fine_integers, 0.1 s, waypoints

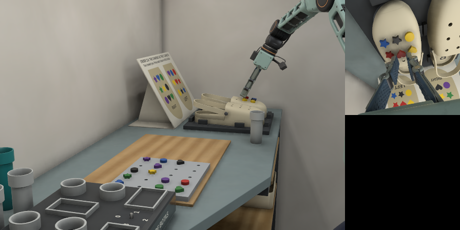R 449 -502 121, 46 0 -89, -1 100 0, 21. Base. Camera 258 1241 401, 27 -94 -21, -96 -28 0
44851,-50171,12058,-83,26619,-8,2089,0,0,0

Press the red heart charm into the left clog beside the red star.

44835,-50161,12068,-81,26623,1,3108,-62,-22,4
